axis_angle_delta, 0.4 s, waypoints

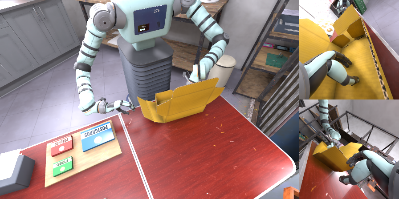R 435 -270 73, 35 66 -66, 31 58 75, 40, tips 13 13 104, 18 66 105, 4 65 105. L 477 14 15, -1 0 -100, -39 92 0, 40, tips 13 -13 104, 18 -65 105, 3 -65 105. Base. Camera 875 -333 636, -62 24 -75, 41 91 -5

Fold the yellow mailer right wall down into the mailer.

right position: 0.1 0.4 -1.7; rotation: 0.33 -0.10 0.94 1.4; gripper: 3.9; thumb: 0.1 -0.1 0.0; index: 0.0 -0.1 0.0
left position: -0.1 0.2 -0.8; rotation: 0.96 -0.13 0.26 0.1; gripper: 4.1; thumb: 0.0 0.0 0.0; index: 0.0 -0.1 0.1; middle: 0.1 0.0 0.1
base: 0.0 0.0 0.0
